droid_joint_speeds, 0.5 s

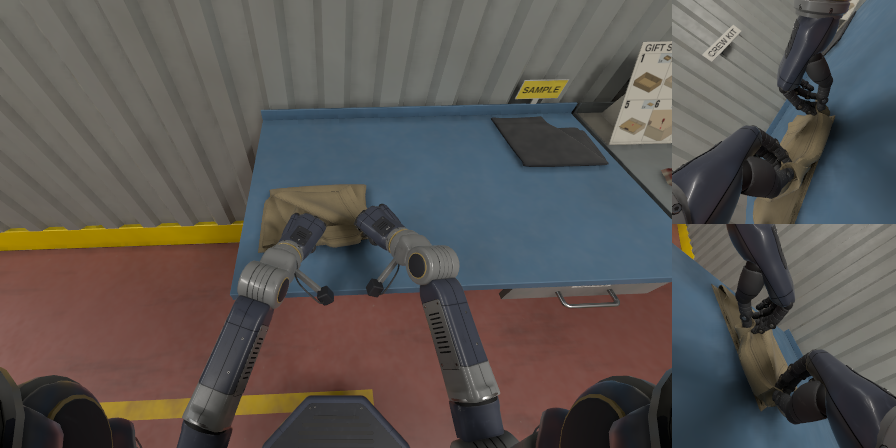R joints 27 3 -38 102 23 -44 -44, 525 -75 871, 52 2 -86, 64 65 40, 0, tips 20 44 122, 22 59 127, 7 52 126, -12 47 121, -27 49 109. L joints 26 -4 -45 106 -3 -38 -16, 505 55 872, 52 2 -86, -75 49 -44, 0, tips 17 -44 123, 21 -58 125, 3 -53 125, -12 -50 122, -27 -52 109. Torso joints 593. Base. Head 0 53. Camera 107 0 1447, 61 0 -80, 0 -100 0

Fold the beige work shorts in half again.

[0.02, -0.11, 0.03, -0.03, 0.08, 0.11, -0.18, 1.00, 0.000, 0.000, 0.000, 0.000, 0.000, 0.000, 0.000, 0.000, 0.000, 0.000, 0.000, 0.000, 0.000, 0.000, 0.000, 0.00, -0.10, 0.05, -0.04, 0.02, 0.13, -0.10, 1.00, 0.000, 0.000, 0.000, 0.000, 0.000, 0.000, 0.000, 0.000, 0.000, 0.000, 0.000, 0.000, 0.000, 0.000, 0.000, 0.000, 0.000, 0.000, 0.000, 0.00, 0.00]
